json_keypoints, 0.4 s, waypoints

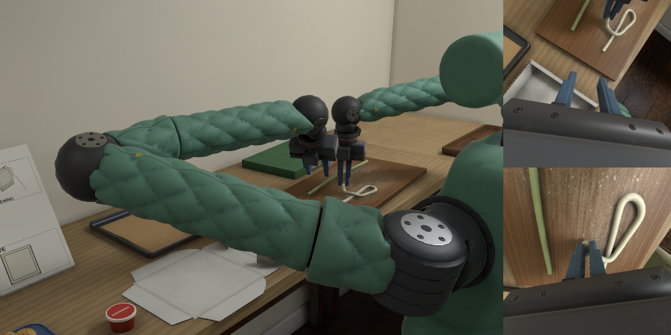R 629 -247 54, 0 0 -100, -83 -55 0, 9. L 548 -47 157, 30 -49 -82, -85 -53 0, 35. Camera -317 882 599, 73 -60 -32, -64 -77 -2
{"right": {"points": [628.7, -247.1, 174.4, 640.8, -238.7, 54.4, 616.8, -254.6, 54.3]}, "left": {"points": [512.0, 11.2, 255.0, 525.2, -61.6, 156.7, 571.6, -32.8, 156.7]}}

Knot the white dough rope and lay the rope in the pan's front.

{"right": {"points": [627.7, -275.6, 152.5, 646.1, -269.4, 32.5, 609.2, -281.4, 32.5]}, "left": {"points": [511.7, 13.5, 254.7, 524.7, -59.6, 156.6, 571.1, -30.8, 156.5]}}
